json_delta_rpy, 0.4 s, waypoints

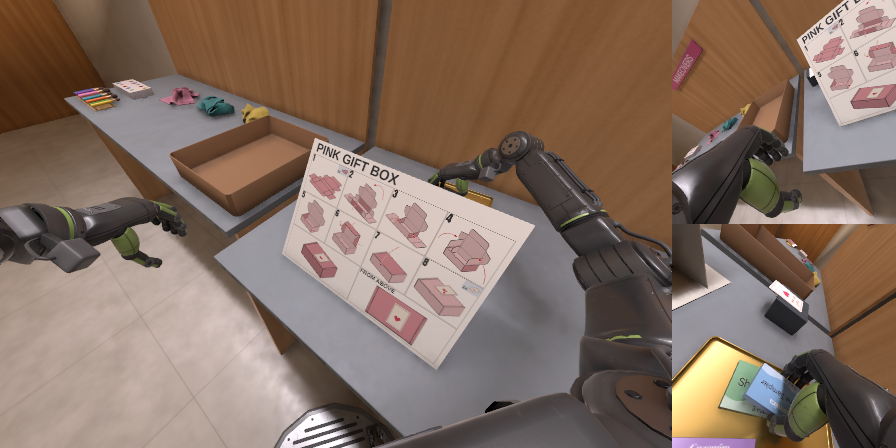R 563 -452 904, 2 0 -100, 85 53 2, 50, tips 15 14 124, 21 79 125, 4 79 125, -12 79 122, -27 75 109. L 444 215 1018, 17 -9 -98, -85 48 -19, 50, tips 15 -14 124, 21 -79 126, 4 -80 125, -12 -79 121, -28 -82 109. Base. Camera 101 -20 1357, 68 -16 -71, -23 -97 0

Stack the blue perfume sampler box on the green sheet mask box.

{"right": {"position": {"x": -3.5, "y": 16.6, "z": -9.6}, "rotation": {"roll": -0.4, "pitch": 0.2, "yaw": 13.0}, "grip": 0.37, "thumb": {"thumb_x": -0.4, "thumb_y": 14.1, "thumb_z": -1.9}, "index": {"index_x": -0.2, "index_y": -8.4, "index_z": -0.8}, "middle": {"middle_x": 0.1, "middle_y": -4.4, "middle_z": -0.9}, "ring": {"ring_x": 0.1, "ring_y": -2.4, "ring_z": -0.3}, "little": {"little_x": 0.1, "little_y": -0.2, "little_z": 0.0}}, "left": {"position": {"x": 0.1, "y": 0.1, "z": -0.1}, "rotation": {"roll": 0.0, "pitch": -0.1, "yaw": 0.0}, "thumb": {"thumb_x": 0.1, "thumb_y": -0.9, "thumb_z": 0.2}, "index": {"index_x": 0.0, "index_y": -0.2, "index_z": 0.0}, "middle": {"middle_x": 0.0, "middle_y": -0.2, "middle_z": 0.0}, "ring": {"ring_x": 0.0, "ring_y": 0.3, "ring_z": 0.0}, "little": {"little_x": -0.1, "little_y": 0.4, "little_z": 0.0}}}
